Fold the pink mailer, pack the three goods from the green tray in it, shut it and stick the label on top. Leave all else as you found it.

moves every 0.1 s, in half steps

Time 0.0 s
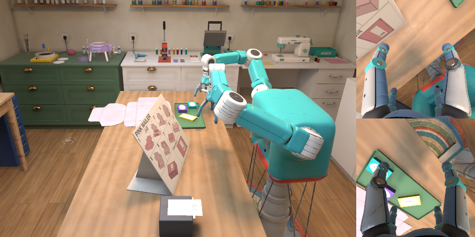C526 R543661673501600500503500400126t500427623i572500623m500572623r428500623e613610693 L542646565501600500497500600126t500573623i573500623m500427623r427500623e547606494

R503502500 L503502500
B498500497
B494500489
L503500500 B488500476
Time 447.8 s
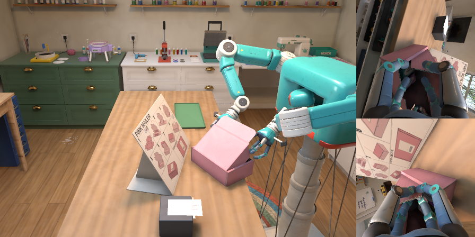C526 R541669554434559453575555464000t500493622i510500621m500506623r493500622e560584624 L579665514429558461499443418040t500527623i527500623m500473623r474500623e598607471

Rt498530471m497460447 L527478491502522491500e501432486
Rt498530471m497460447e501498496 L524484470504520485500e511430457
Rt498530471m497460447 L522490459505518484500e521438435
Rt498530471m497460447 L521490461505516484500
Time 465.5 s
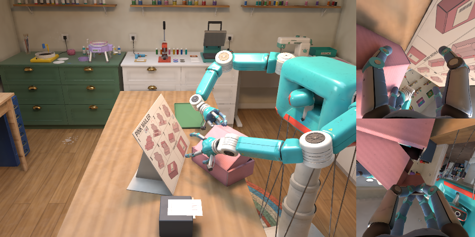C526 R552656558553520418579452539003t500491622i509500622m500507623r493500622e562603645 L522667522447550569427515433120t500566623i566500623m500432623r434500623e610622449

Ri460502455r539503457 Lm500499499
Ri460502455r538503457
Rt500523482i465502469m500466468r533502470 Li501500500
Rt500509495i486501492m500486491r513501492 Lm500500499
Rt500499500i501500500m500501500r499500500
Rt500498500i502500500m500502500r498500500
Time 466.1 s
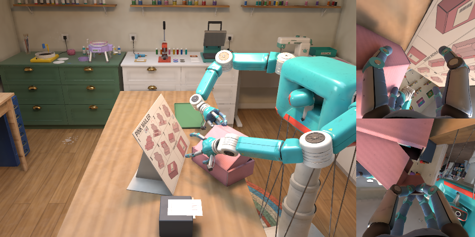C526 R552656558553520418579452539004t500490622i510500623m500508623r493500622e562602645 L522667522447550569427515433120t500566623i566500623m500433622r434500623e610622449

Rt500497500i503500500m500504500r496500500 Lm500501500
Rt500496500i504500500m500504500r496500500 Lm500501501
Rt500491501i509500500m500512500r489500501
Rt500491501m500513500r490500501
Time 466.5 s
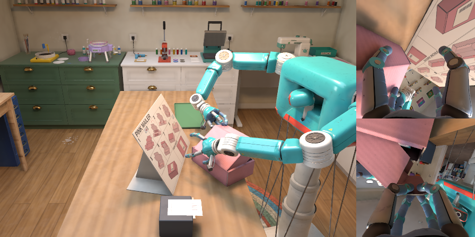C526 R552656558553522418579452538014t500485623i514500623m500513623r488500622e562601645 L522667522447550569427515433120t500566623i566500623m500433623r434500623e610622449

Rt500495500m500509500 Lm500501501
Rt500499500m500503500
Rr499500500
Lm500501500
R499500504
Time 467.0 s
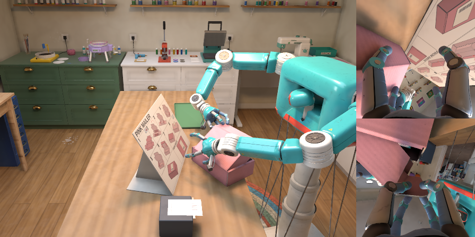C526 R552656558553522418579452538027t500480623i520500623m500521623r480500623e562601645 L522667522447550569427515433119t500566623i566500623m500434623r434500623e610622449

R487500520
R474502536
R468502544
R471502540
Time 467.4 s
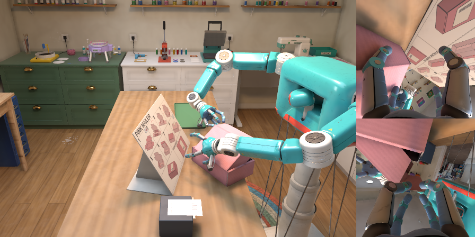C526 R548656563553522418579453538027t500480623i520500623m500520623r480500623e563602647 L522667522447550569427515433118t500566623i566500623m500435623r434500623e610622449

R483502525
R495502509
Lm500499500
hold
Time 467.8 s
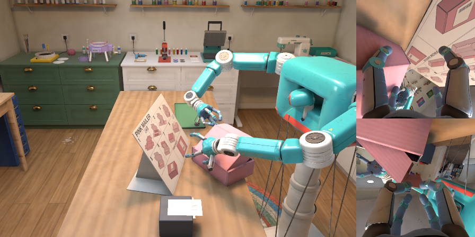C526 R545656567553522418579452538027t500480623i520500623m500520623r480500623e563602648 L522667522447550569427515433118t500566623i566500623m500435623r434500623e610622449

R506496502503498502500t500502500i497500500m500497500r503500500
R522474505520490523500t500506498i491500497m500492497r509500497
R539452505538480545500t500502500i498500500m500498500r502500500
R551448497548474556500t500507497i490500496m500490496r510500496e520348488 Lm500499499
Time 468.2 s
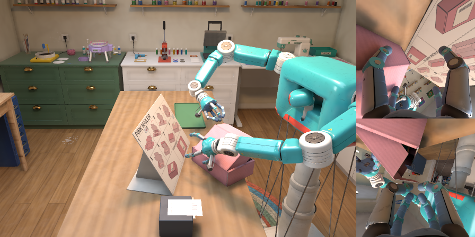C526 R549651568553542427584460538018t500484622i515500622m500516621r485500622e564589649 L522667522447550569427515433118t500566623i566500623m500435624r434500623e610622449

R558458485549472557500t500513493i482500490m500482490r518500490
R564474474550470552500t500498501i502500501m500502501r497500501 Lm500498499
R568488469552468551500t500494503m500507504r492500504
R570504466553468549500
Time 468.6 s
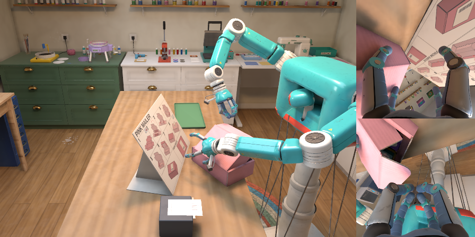C526 R563646563537587467586481547016t500484622i513500621m500514622r486500622e570560635 L522667522447550569427515433118t500566623i566500623m500434623r434500623e610622449

R570514463554468545500
R563524458552472541500 Lm500498500
R552528457544476538500
R529520472527486524500
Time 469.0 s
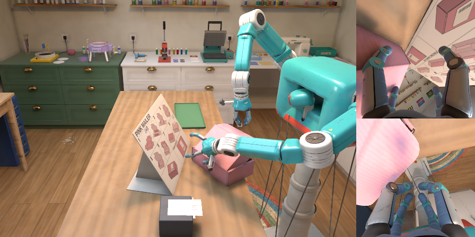C526 R575651555512599506580487558021t500483623i516500623m500517623r483500623e584544600 L522667521447550569427515433119t500566623i566500623m500434623r434500623e610622449

hold
hold
hold
R504502498
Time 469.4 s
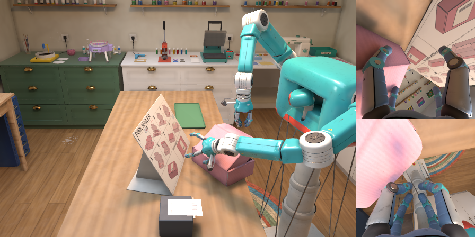C526 R575651555511599508580487558021t500483623i517500623m500517623r483500623e586544595 L522667522447550569427515433119t500566623i566500623m500433623r434500623e610622449

Re493504509
R504502501501498498500e475514526
Re461524540
Re457532545
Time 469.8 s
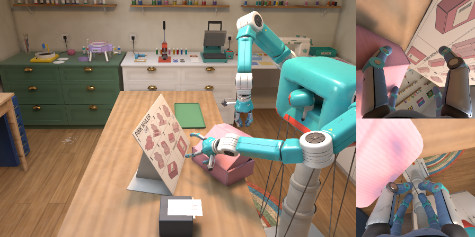C526 R575651555511599508580486559021t500483623i517500623m500517623r483500623e581547600 L522667521447550569427515433119t500566623i566500623m500433623r434500623e610622449

Re457536545 Lm500499500
R503500500e457542545
Re458546543
R503502500498500499500e461552540 Lm500500499
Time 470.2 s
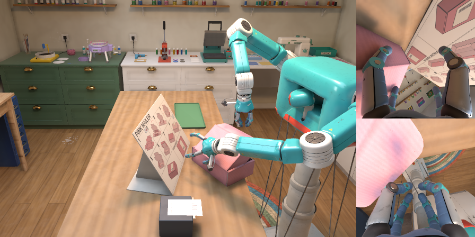C526 R575651555511599509580486559021t500483623i517500623m500517623r483500623e572556609 L522667521447550569427515433119t500566623i566500623m500433623r434500623e610622449

Re463556540
Re466562537
Re470566532
R500502500499500502500e475566526
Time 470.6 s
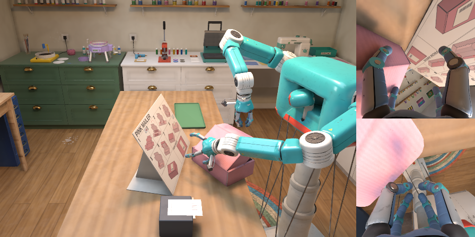C526 R575651555511599508580486559021t500483623i517500623m500517623r483500623e564570617 L522667522447550569427515433119t500566623i566500623m500434622r434500623e610622449

R494510495e483550512
R492518491498500503500e490532500 Lm500500501
R492524491496500505500
R495528493496500505500
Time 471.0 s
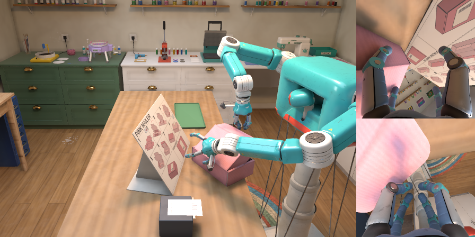C526 R573655553509599506580489559021t500483623i517500623m500517623r483500623e562578618 L522667521447550569427515433119t500566623i566500623m500433623r434500623e610622449

R498530496495500506500
R498528499494500508500
R497528498493500509500
R495528496493500509500
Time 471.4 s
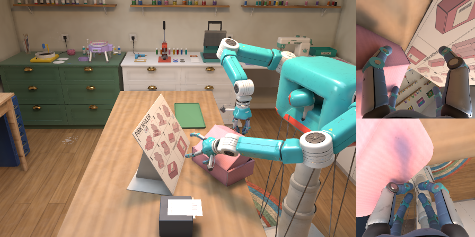C526 R572661552502600501581497559020t500484623i517500623m500517623r483500623e561581618 L522667521447550569427515433119t500566623i566500623m500434623r434500623e610622449

R494528495493500512500
R493526492490500513500
R492526491489500514500t500498501
R491524493489500514500
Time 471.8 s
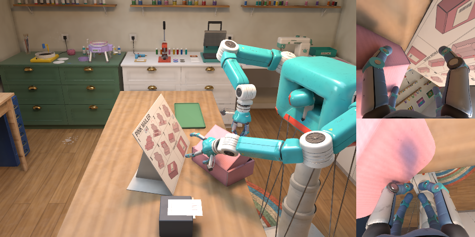C526 R569666551492600494580510559019t500484622i517500623m500517623r483500623e561583618 L522667522447550569427515433118t500566623i566500623m500434624r434500623e610622449

R487522490489500514500
R486522489488500516500t500497501
R484520488486500517500 Lm500499499
R489516489488500516500t500496502
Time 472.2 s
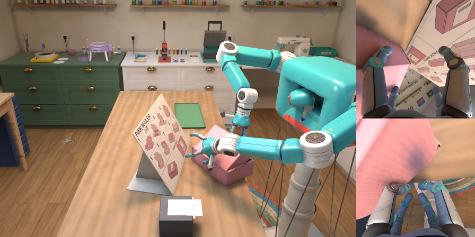C526 R566670548480597485578525558019t500485622i517500623m500517623r483500623e560585618 L522667521447550569427515433118t500566623i566500623m500434623r434500623e610622449

R498504496493500509500t500495502 L502504501i499500500
R505494504
R503484502500500503500 L503506502
R497480498500500503500t500495502 L503508502
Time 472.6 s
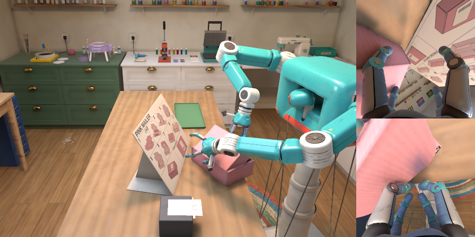C526 R566668548477596483577529557020t500484623i517500623m500517623r483500623e560585619 L522667521447550569427515433118t500566623i566500623m500434623r434500623e610622449

R491480493498500503500e504478501
R489482491495500506500 L503510502
R487482490494502508500 L503512502
R487482490493500509500t500493502 L503514502m500498500
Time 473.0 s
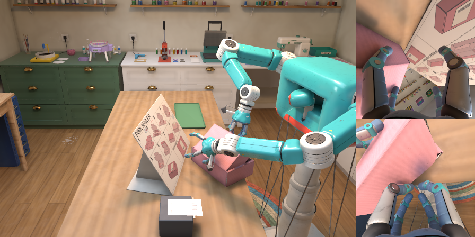C526 R564664546473594480576534555017t500486622i517500623m500517623r483500623e561582619 L522666521447549569427516433117t500566623i566500623m500435623r434500623e610623449

R485482490491500511500 L505518504
R483484489490500513500t500490503 L505520504
R485492490492500514500 Lm500496500
R488500493492500514500t500487504 Lm500495500
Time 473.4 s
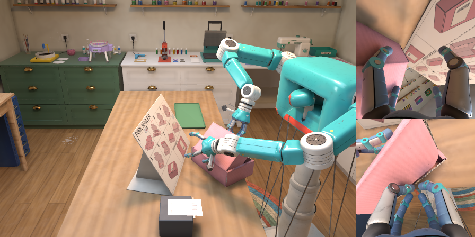C526 R562663545465590474572543554016t500488621i517500623m500517623r483500623e561582620 L521665521447548570428518433116t500566623i566500623m500437623r434500623e610624449

R491506493490500513500t500486505 Lm500494500
R491506493491500511500t500485505
R492502494t500485505 Lm500493499
R495498496498500503500t500485504 L507526508m500492498
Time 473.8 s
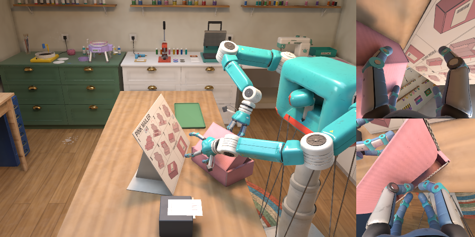C526 R561664544460587471570549552018t500485622i517500623m500517623r483500623e560585620 L521665521447548570428518433116t500566623i566500623m500437624r434500623e610624449

R497500498t500485504 L507528508
R498504499 L507530508m500491498
R500506500 L507532508m500491497
R502506501t500488504 L507534508
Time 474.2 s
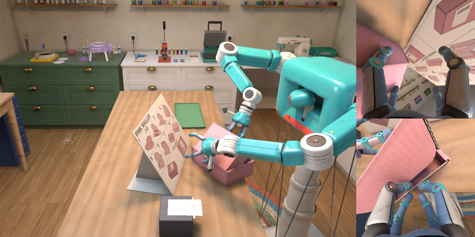C526 R562666545460587470570550551022t500481623i517500623m500517623r483500623e560586620 L521666521447547570428519433118t500566623i566500623m500435624r434500623e611624449

R502506501e501496496 L508534509m500492497
R502506501 L508534509
R500504500t500490503 L509534507m500493498
R500506500t500491503 L509536507
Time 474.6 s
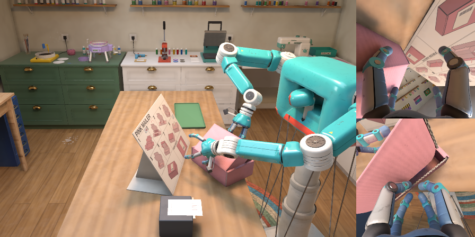C526 R563668545460587470570550551023t500480624i517500623m500517623r483500623e560587619 L521667521447547570428519433120t500566623i566500623m500433622r434500623e611625450

R502506501t500492502 L508536506i501500500
R500506503 L508536506m500495499
R499506502t500492502 L508536506m500497500
R499508502t500492502 L509536507
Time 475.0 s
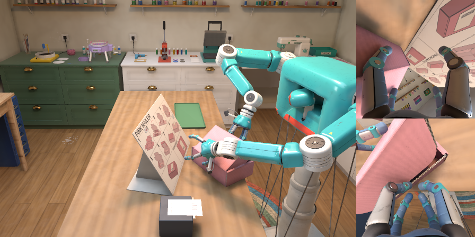C526 R564671546460587470570549552022t500481624i517500623m500517623r483500623e560589620 L521668521447547571428519433123t500566623i566500623m500429622r434500623e611627451

R499508502 L509536507m500499501
R500508503 L508536506m500501501
R500508503t500492503 L509536505m500502501
R499506502 L509536505m500504502
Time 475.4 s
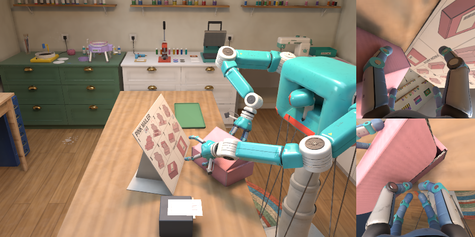C526 R565673547460587470570550552022t500482623i517500623m500517623r483500623e559592619 L521669521447547571428520433125t500566623i566500623m500428622r434500623e611627451

R497502500 Lm500505502
Rt500493502 Lm500507503
Lm500508503
Lm500510503
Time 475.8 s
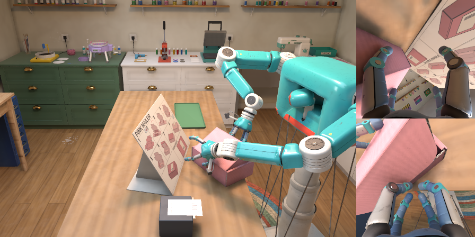C526 R565674547460587470570550552021t500483623i517500623m500517623r483500623e559592619 L521670521448547571428519433125t500566623i566500624m500428622r434500623e611628451

Rt500493502 Lm500511503
Li501500499m500512503
R492496497 Lm500513503
R491496495 Lm500514503
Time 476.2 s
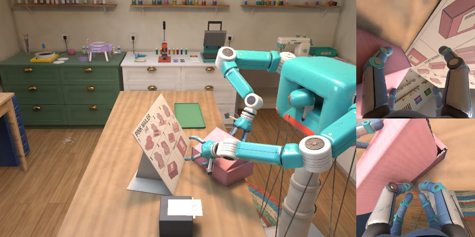C526 R565674547460587470570550552020t500483623i517500623m500517623r483500623e559592619 L521670521448547571428519434124t500566623i565500623m500428621r434500623e611628451

R489494494 Lm500515504
R488494493 Lm500516504
R488494493 Lm500517504
R488492493 Lm500518505
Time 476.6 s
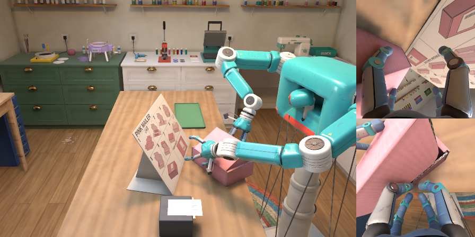C526 R564674546460587470570549552019t500484622i517500623m500517623r483500623e559592619 L521670521448547571428519434124t500566623i565500623m500429621r434500623e611628451

R488492493 Li502500500m500519505
R488490493t500490503 Lm500520505
Lm500521505
Lm500522505
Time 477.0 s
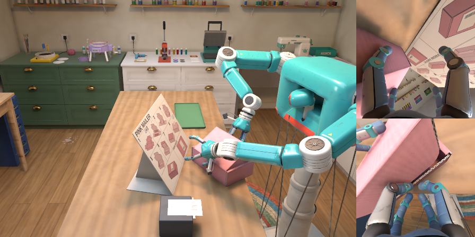C526 R563674545461587471570549552019t500484622i517500623m500517623r483500623e559592619 L521669521448547571427519434123t500566623i567500623m500430622r434500623e611628451

Lm500522505
Rt500489503 Lm500522504
Lm500521504
R497492495
